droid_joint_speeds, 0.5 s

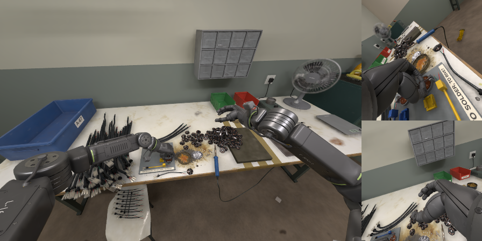R joints 27 65 -13 133 -132 59 -80, 516 -223 297, 44 70 -56, 86 -50 5, 39, tips 13 14 104, 20 65 105, 5 66 105, -8 34 56, -17 33 50. L joints 74 25 -98 76 111 -38 -49, 535 -4 18, 1 -9 -100, -11 99 -9, 0, tips 14 -32 90, 16 -43 91, 6 -37 56, -9 -35 50, -18 -34 45. Torso joints 655. Base. Head -8 38. Camera 139 -13 588, 78 -11 -62, -14 -99 0

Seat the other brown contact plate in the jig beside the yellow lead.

[0.00, 0.00, 0.00, 0.00, 0.00, 0.00, 0.00, 0.51, 0.000, 0.000, 0.000, 0.000, 0.000, 0.000, 0.000, 0.000, 0.000, 0.000, 0.000, 0.000, 0.000, 0.000, 0.000, 0.15, 0.07, -0.09, 0.20, -0.09, 0.08, 0.17, 0.91, -0.001, 0.021, 0.001, -0.003, -0.024, 0.000, 0.000, 0.000, 0.003, 0.000, 0.001, 0.003, -0.001, 0.001, 0.003, -0.001, 0.000, 0.000, 0.000, 0.00, 0.00]
